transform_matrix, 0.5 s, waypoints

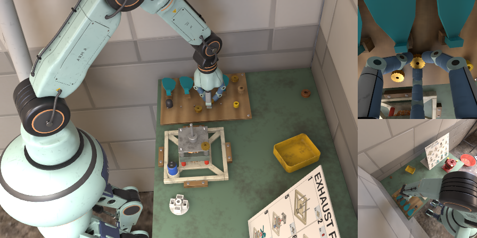R 448 115 17, 1 1 -100, 64 -77 0, 18, tips 0 -17 146, 15 8 146, -16 9 146. Base. Camera 215 -779 1035, 8 64 -77, 96 -25 -10
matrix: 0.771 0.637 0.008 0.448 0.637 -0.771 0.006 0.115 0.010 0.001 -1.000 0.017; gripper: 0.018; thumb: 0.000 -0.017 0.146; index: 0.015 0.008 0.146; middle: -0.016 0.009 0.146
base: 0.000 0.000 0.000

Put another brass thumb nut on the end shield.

matrix: 0.765 0.644 0.010 0.448 0.644 -0.765 -0.005 0.115 0.004 0.011 -1.000 0.033; gripper: 0.003; thumb: 0.000 -0.006 0.141; index: 0.001 0.001 0.139; middle: -0.003 0.001 0.139
base: 0.000 0.000 -0.001
